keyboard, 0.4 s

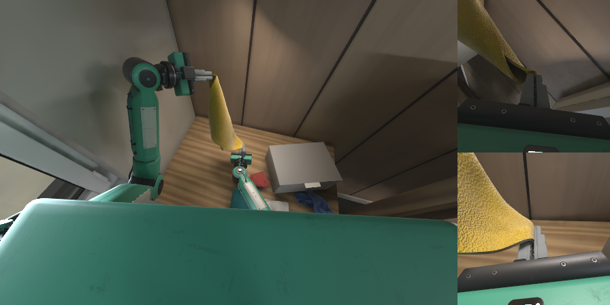R 82 734 502, 14 18 97, 99 -11 -12, 3. L -71 303 495, 72 37 58, -11 -77 63, 2. Base. Head 3 58. Camera 1703, 0 85 53, 100 0 0

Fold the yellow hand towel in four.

R> d38 r30 s15 k4 e7 l4 x2 L> a36 f19 s4 i1 e1 l2 x2
